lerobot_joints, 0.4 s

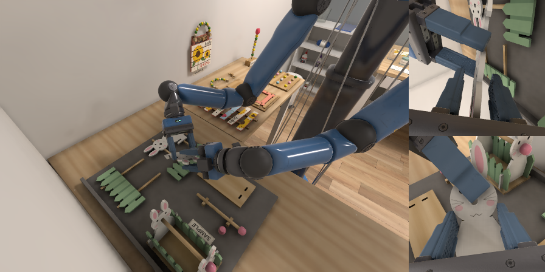R joints 33 20 88 58 -100 101, 578 -317 944, 45 70 -56, 86 -51 6, 56. L joints -33 39 58 49 -58 5, 601 -286 964, 15 -86 -49, 36 51 -78, 36. Torso joints 667. Base. Camera 877 -34 1438, -58 -40 -70, -61 79 5
{"right_j1.pos": 32.9, "right_j2.pos": 20.3, "right_j3.pos": 88.1, "right_j4.pos": 57.6, "right_j5.pos": -100.2, "right_j6.pos": 101.3, "right_grip.pos": 59, "left_j1.pos": -32.6, "left_j2.pos": 39.1, "left_j3.pos": 58.0, "left_j4.pos": 48.6, "left_j5.pos": -58.2, "left_j6.pos": 4.6, "left_grip.pos": 39, "t1.pos": 666.7, "forward.pos": 0.0, "left.pos": 0.0, "turn_left.pos": 0.0}

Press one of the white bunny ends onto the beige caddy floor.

{"right_j1.pos": 32.9, "right_j2.pos": 20.3, "right_j3.pos": 88.1, "right_j4.pos": 57.6, "right_j5.pos": -100.2, "right_j6.pos": 101.3, "right_grip.pos": 49, "left_j1.pos": -32.6, "left_j2.pos": 39.1, "left_j3.pos": 58.0, "left_j4.pos": 48.6, "left_j5.pos": -58.3, "left_j6.pos": 4.6, "left_grip.pos": 0, "t1.pos": 666.7, "forward.pos": 0.0, "left.pos": 0.2, "turn_left.pos": 0.0}
